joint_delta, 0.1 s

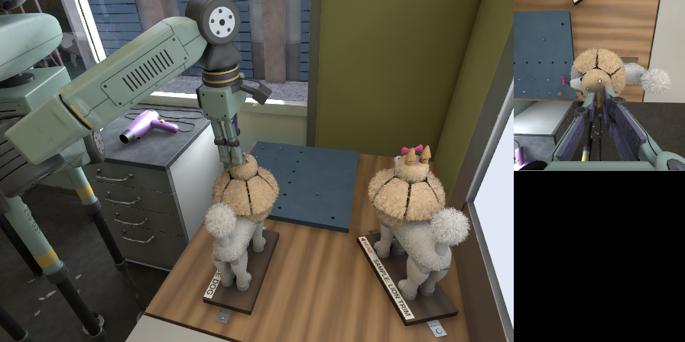R joints 79 113 -64 94 -62 110 48, 632 -195 295, 2 3 -100, -38 -92 -3, 13. Torso joints 619. Base. Camera 664 -747 631, 2 82 -57, 100 -7 -7

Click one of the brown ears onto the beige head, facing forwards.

R499502498500499502500515 B500500500
